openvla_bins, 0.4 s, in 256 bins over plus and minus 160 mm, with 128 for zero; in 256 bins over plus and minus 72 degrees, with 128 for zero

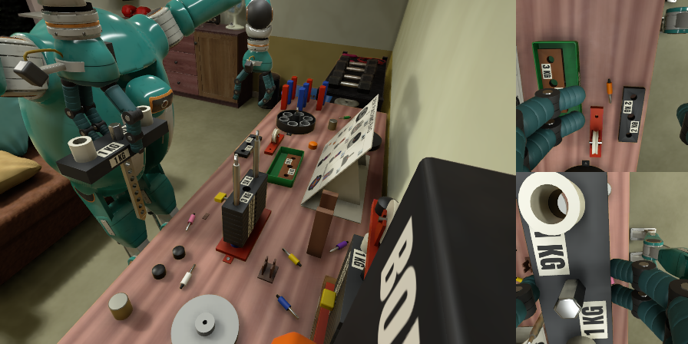R -238 -56 440, -4 81 58, -93 -25 28, 50, tips 0 -55 145, 12 12 145, -12 12 145. L -7 -229 870, -4 81 58, -93 -25 28, 74, tips 0 70 145, 12 -21 146, -12 -21 146. Base. Camera 623, 4 -80 -60

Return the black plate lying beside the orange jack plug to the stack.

128 128 128 128 128 128 70 128 128 128 128 128 128 128 128 128 128 114 202 129 128 128 150 128 128 128 128 128 128 128 128 128 128 128 128
